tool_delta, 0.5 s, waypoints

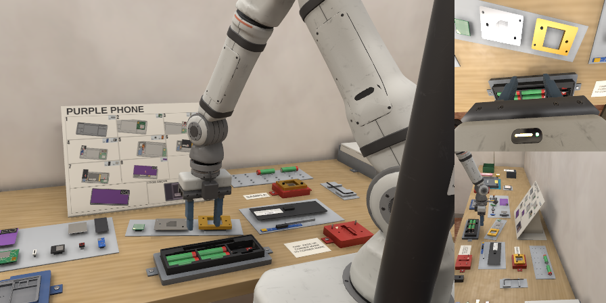R -35 436 782, -1 100 -1, 93 1 36, 54. Camera 1299, 1 32 95, 100 -5 0

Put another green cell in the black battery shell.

R637629498500500500524
